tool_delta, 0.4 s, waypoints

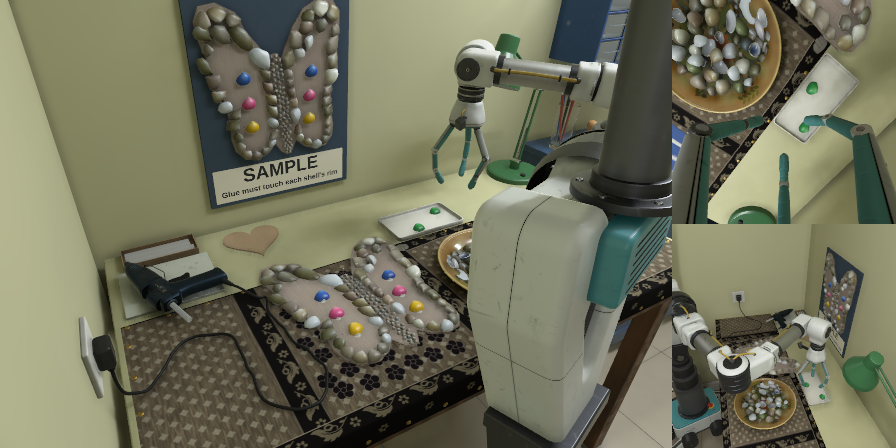R 311 511 1064, 0 100 0, -57 0 82, 69, tips 0 -41 199, 36 21 200, -35 21 199. Base. Camera 645, 0 52 85, 100 0 0

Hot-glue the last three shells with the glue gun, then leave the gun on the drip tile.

done
